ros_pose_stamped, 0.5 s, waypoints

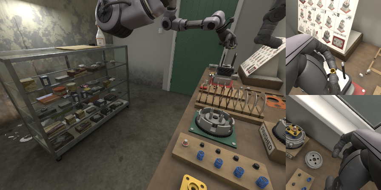R 431 -315 1119, 0 0 -100, 100 0 0, 23, tips 15 20 109, 23 72 110, 5 43 74, -11 40 66, -27 38 59. L 393 407 1050, 31 -28 -91, -55 -83 7, 0, tips 15 -35 108, 22 -54 110, 5 -45 65, -12 -42 58, -28 -39 53. Base. Camera 322 -624 1143, -45 76 -46, 86 51 1
right_pose: {position: {x: 0.4309, y: -0.3149, z: 1.1191}, orientation: {x: -0.706, y: -0.708, z: 0.001, w: 0.001}}
right_gripper: {position: 0.0228}
right_thumb: {thumb_x: 0.0153, thumb_y: 0.0200, thumb_z: 0.1087}
right_index: {index_x: 0.0232, index_y: 0.0725, index_z: 0.1095}
right_middle: {middle_x: 0.0050, middle_y: 0.0431, middle_z: 0.0740}
right_ring: {ring_x: -0.0113, ring_y: 0.0404, ring_z: 0.0660}
right_little: {little_x: -0.0271, little_y: 0.0380, little_z: 0.0592}
left_pose: {position: {x: 0.3928, y: 0.4074, z: 1.0502}, orientation: {x: 0.938, y: -0.273, z: 0.191, w: 0.093}}
left_gripper: {position: 0.0000}
left_thumb: {thumb_x: 0.0153, thumb_y: -0.0350, thumb_z: 0.1081}
left_index: {index_x: 0.0215, index_y: -0.0543, index_z: 0.1096}
left_middle: {middle_x: 0.0050, middle_y: -0.0445, middle_z: 0.0655}
left_ring: {ring_x: -0.0117, ring_y: -0.0422, ring_z: 0.0579}
left_little: {little_x: -0.0276, little_y: -0.0394, little_z: 0.0528}
base: {forward: 0.0000, left: 0.0000, turn_left: 0.000}

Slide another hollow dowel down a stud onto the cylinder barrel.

right_pose: {position: {x: 0.4309, y: -0.3150, z: 1.1191}, orientation: {x: -0.706, y: -0.708, z: 0.001, w: 0.000}}
right_gripper: {position: 0.0227}
right_thumb: {thumb_x: 0.0153, thumb_y: 0.0192, thumb_z: 0.1087}
right_index: {index_x: 0.0233, index_y: 0.0724, index_z: 0.1100}
right_middle: {middle_x: 0.0050, middle_y: 0.0434, middle_z: 0.0735}
right_ring: {ring_x: -0.0115, ring_y: 0.0406, ring_z: 0.0656}
right_little: {little_x: -0.0272, little_y: 0.0380, little_z: 0.0593}
left_pose: {position: {x: 0.3714, y: 0.4808, z: 1.0378}, orientation: {x: 0.956, y: -0.205, z: 0.199, w: 0.069}}
left_gripper: {position: 0.0001}
left_thumb: {thumb_x: 0.0162, thumb_y: -0.0370, thumb_z: 0.1071}
left_index: {index_x: 0.0215, index_y: -0.0512, index_z: 0.1086}
left_middle: {middle_x: 0.0050, middle_y: -0.0440, middle_z: 0.0674}
left_ring: {ring_x: -0.0117, ring_y: -0.0412, ring_z: 0.0593}
left_little: {little_x: -0.0276, little_y: -0.0389, little_z: 0.0538}
